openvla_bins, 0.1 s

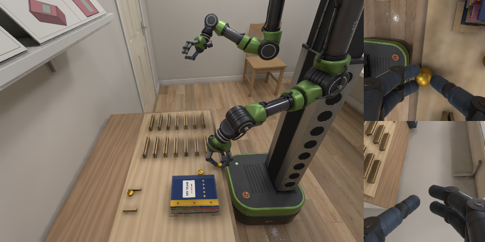R 25 -358 981, -68 63 -38, -22 -67 -71, 11, tips 0 -14 145, 12 14 147, -12 14 147. L 157 177 766, 14 78 61, -99 11 8, 13, tips 0 16 145, 12 -14 147, -12 -14 147. Base. Camera 1452, -7 -78 -62

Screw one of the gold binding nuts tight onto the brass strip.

128 128 128 128 128 128 22 128 128 128 128 128 128 128 128 128 127 119 120 128 128 128 0 128 128 128 128 128 128 128 128 128 128 128 128
